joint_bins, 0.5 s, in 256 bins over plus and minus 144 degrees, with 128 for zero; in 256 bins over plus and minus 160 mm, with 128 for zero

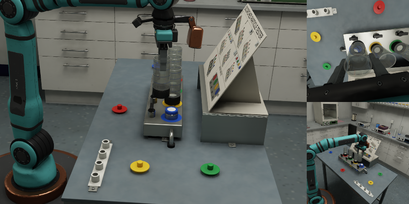R joints -14 -3 89 0 95 -25, 601 139 249, 0 0 -100, -63 77 0, 57. Base. Camera 1331 -956 753, -51 74 -44, 81 58 2

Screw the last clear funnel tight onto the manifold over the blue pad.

128 130 128 128 125 126 110 128 128 128
